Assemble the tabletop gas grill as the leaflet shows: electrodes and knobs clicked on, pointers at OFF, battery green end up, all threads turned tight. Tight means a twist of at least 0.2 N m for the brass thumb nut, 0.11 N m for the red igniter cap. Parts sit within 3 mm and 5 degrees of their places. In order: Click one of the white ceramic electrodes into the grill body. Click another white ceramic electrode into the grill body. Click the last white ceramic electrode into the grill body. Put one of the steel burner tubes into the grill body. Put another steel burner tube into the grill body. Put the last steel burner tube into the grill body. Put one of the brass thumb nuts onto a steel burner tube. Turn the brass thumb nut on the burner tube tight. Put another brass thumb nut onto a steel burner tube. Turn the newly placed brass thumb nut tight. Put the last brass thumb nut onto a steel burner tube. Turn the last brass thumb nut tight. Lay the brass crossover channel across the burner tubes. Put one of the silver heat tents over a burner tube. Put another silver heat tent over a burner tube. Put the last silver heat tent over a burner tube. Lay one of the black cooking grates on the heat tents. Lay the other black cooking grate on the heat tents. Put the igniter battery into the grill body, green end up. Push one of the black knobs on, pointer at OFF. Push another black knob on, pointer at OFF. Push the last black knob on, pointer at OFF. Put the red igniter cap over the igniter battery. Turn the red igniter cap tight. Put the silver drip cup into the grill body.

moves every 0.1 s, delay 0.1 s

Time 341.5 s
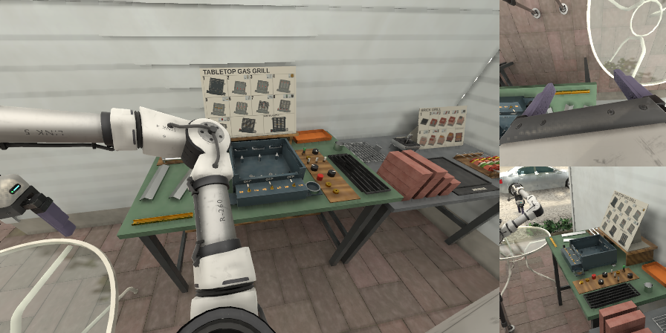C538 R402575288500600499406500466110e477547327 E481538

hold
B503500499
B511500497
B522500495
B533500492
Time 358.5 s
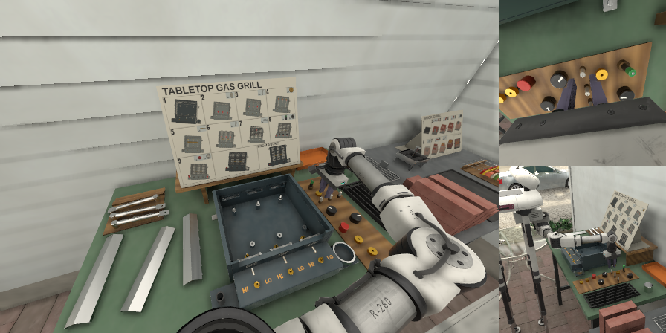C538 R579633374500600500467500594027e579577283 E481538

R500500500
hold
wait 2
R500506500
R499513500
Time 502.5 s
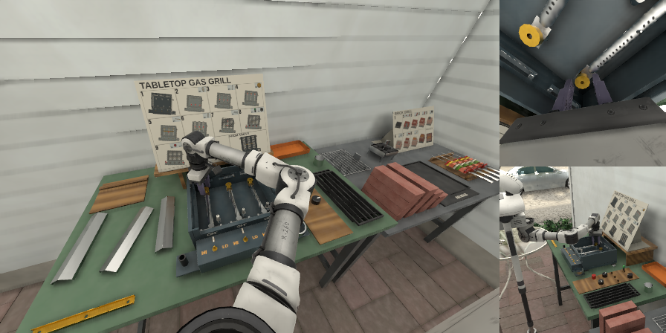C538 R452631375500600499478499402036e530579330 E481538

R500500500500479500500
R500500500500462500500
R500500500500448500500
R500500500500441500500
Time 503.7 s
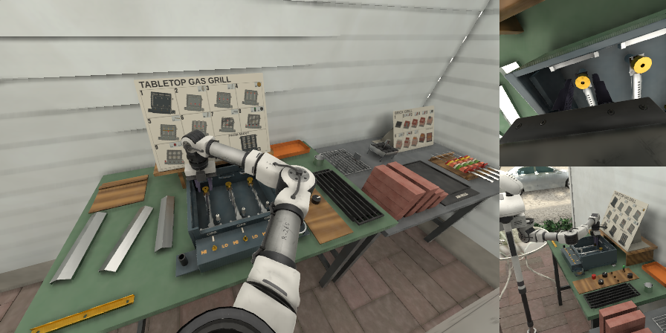C538 R452630375500600499594501534036e530579330 E481538

R500500500500440500500
R500500500500440500500
R500500500500439500500
R500500500500439500500e500503500
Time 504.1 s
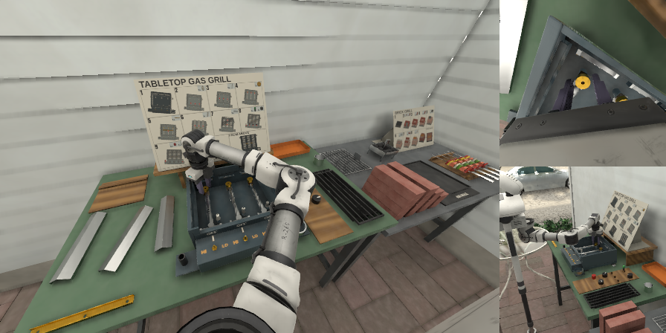C538 R452630375500600499534501594036e530579330 E481538

R500500500500440500500
R500500500500440500500
R500500500500440500500
R500500500500439500500
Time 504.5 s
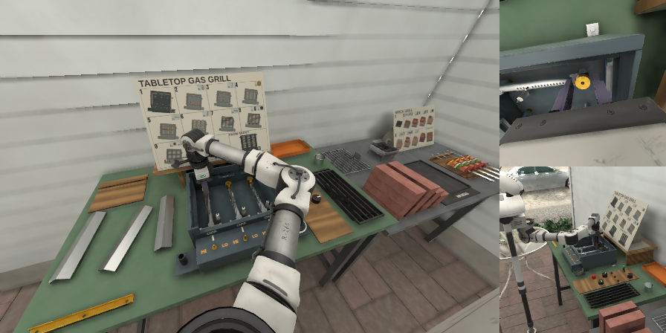C538 R452629375500600500450500587036e530579330 E481538

R500500500500442500500
R500500500500454499500
R500500500500469499464
R500500500500484500500
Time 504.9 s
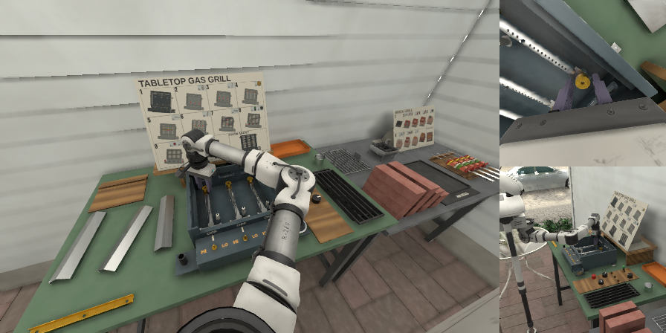C538 R452629375500600500405500530036e530579330 E481538

hold
hold
hold
hold
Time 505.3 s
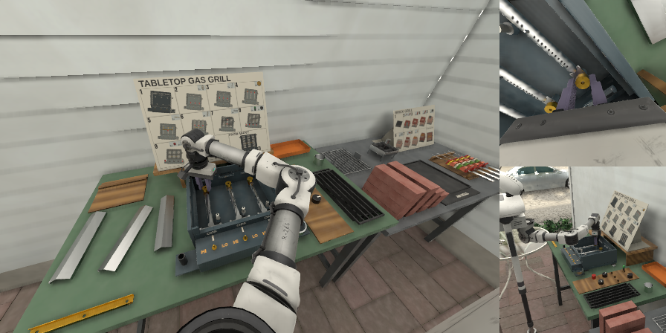C538 R452629375500600500402500522026e530579330 E481538

R500500500500502500500
R500500500500510500500
R500500500500521500500e499504501
R500500500500538500500
R500501500500552500500
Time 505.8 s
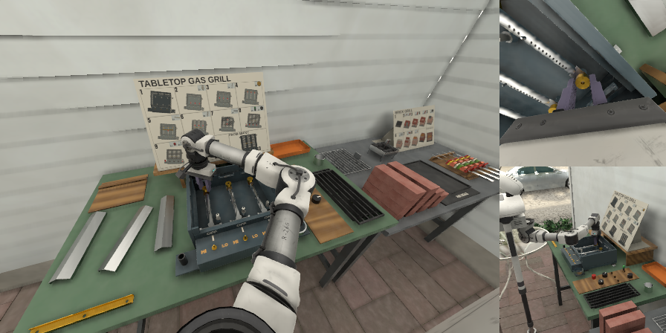C538 R453630375500600500407500536026e530580330 E481538

R500501500500558500500
R500501500500560500500
R500501500500560500500
R500501500500560500500
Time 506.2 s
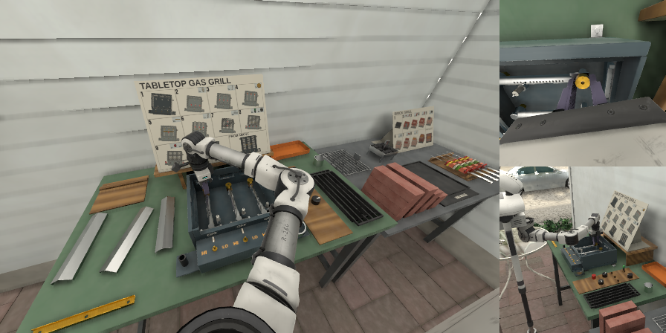C538 R452632375500600499460501592026e530581330 E481538

R500501500500561500500
R500501500500561500500
R500501500501560500500
R500501500501560500500
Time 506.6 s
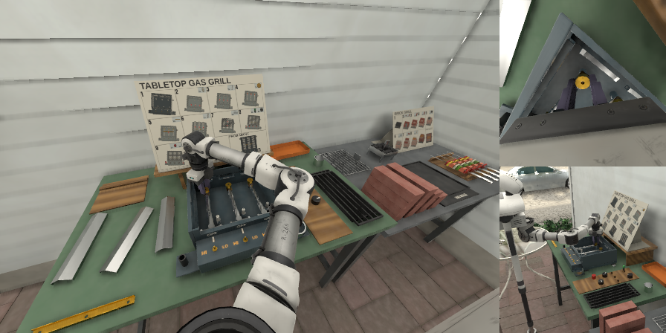C538 R452632375500600499545501589026e530581330 E481538

R500501500501561500500
R500501500500561500500e500502500
R500501500500560500500
R500501500500560500500
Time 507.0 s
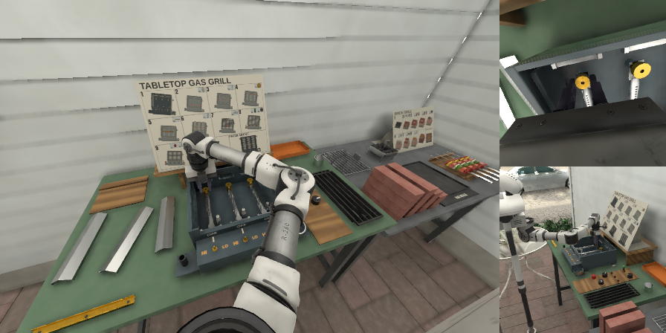C538 R452631376500600499597500523026e530580330 E481538

R500501499500560500500
R500501499500560500500
R500501500500560500500
R500501500500561500500e500501500
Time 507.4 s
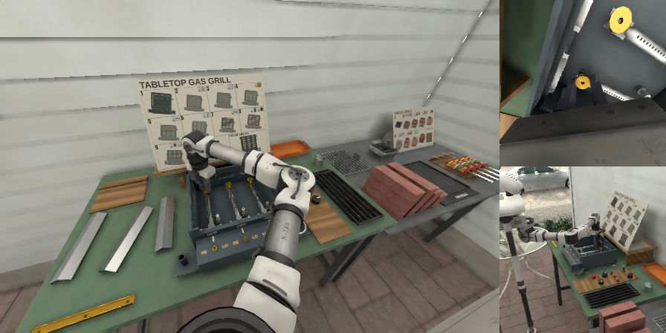C538 R453631375500600499580500441026e531579330 E481538

R500501500500561500500
R500501500500558500500
R500501500500546500500
R500501500500531500500
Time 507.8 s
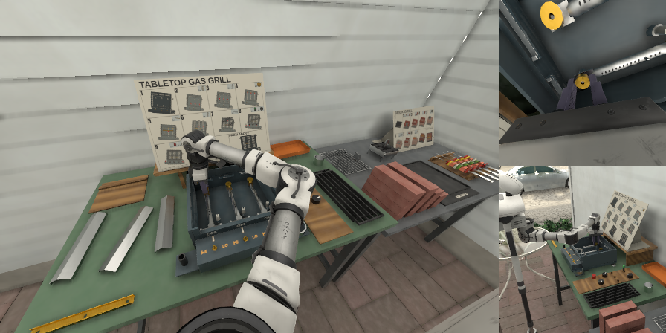C538 R453631375500600499507499400026e530578330 E481538

R500501500500516500500
hold
hold
R500501500500500500510
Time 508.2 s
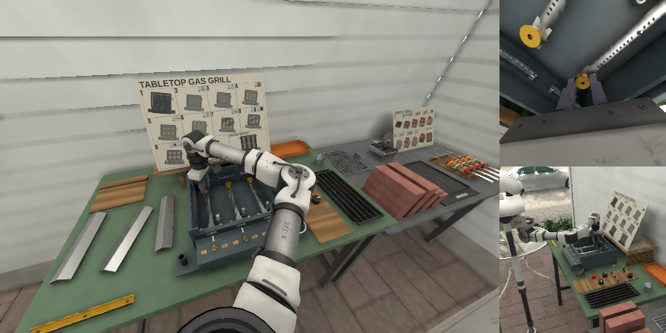C538 R453631375500600499478499403026e530578330 E481538

hold
hold
hold
hold
hold
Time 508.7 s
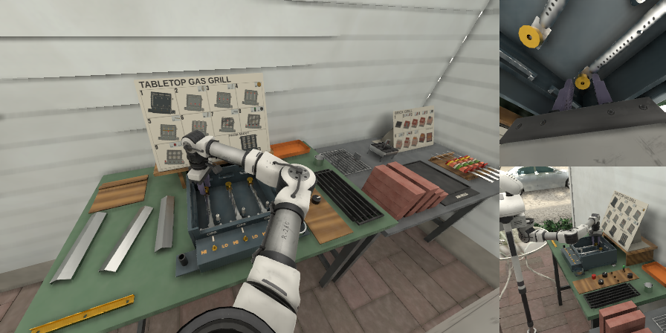C538 R453631375500600499477499403036e531578330 E481538

R500499500500498500500
R500499500500490500500
R500500500500479500500
R500500500500462500500
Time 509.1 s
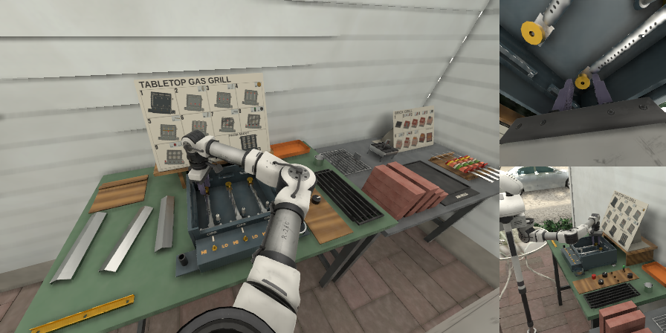C538 R453631375500600499487499401036e531578330 E481538

R500500500500448500500e500503500
R500500500500441500500
R500500500500440500500
R499499500500440500500
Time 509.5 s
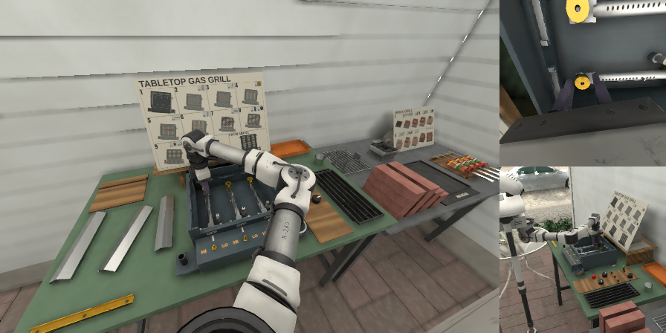C538 R453630375500600499557499418036e530578330 E481538

R499500500500439500500
R500500500500439500500
R500500500500440500500e502504499
R500500500500440500500
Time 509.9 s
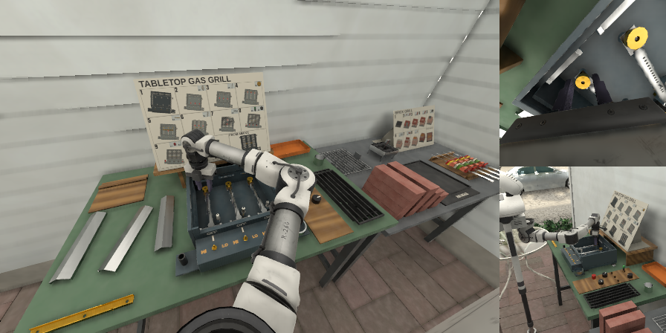C538 R452630375500600499600500492036e530578330 E481538

R500500500500440500500
R500500500500440500500
R500500500500439500500
R500500500500439500500
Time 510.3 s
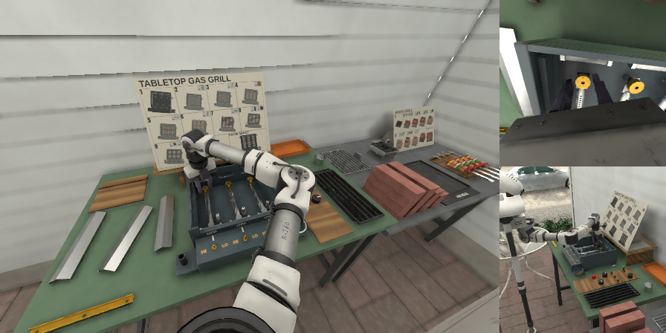C538 R452630375500600500571500571036e530578330 E481538

R500500500500440500500
R500500500500440500500
R500500500500440500500e499505501
R500500500499440500500
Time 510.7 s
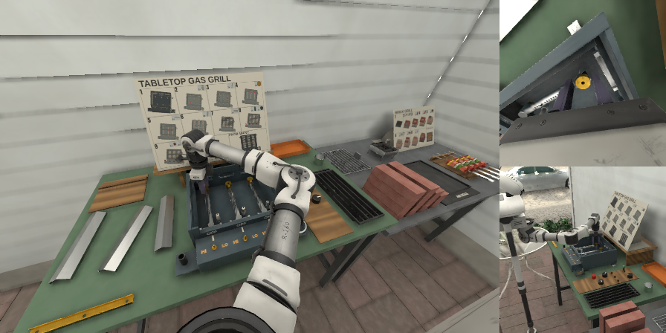C538 R452630375500600500491500600036e530578330 E481538

R500501500500439500500
R500501500500439500500
R500500500500442499500
R500500500500455499500
